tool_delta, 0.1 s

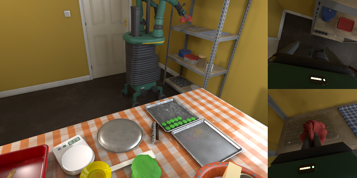R 719 305 2432, 67 66 35, 46 0 -89, 14. L 376 424 2568, 26 96 13, 46 0 -89, 110. Base. Camera 1484, 0 51 86, 100 0 0

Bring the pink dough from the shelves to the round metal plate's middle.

R470516463499499500494 L500500500500500500500 B500500500
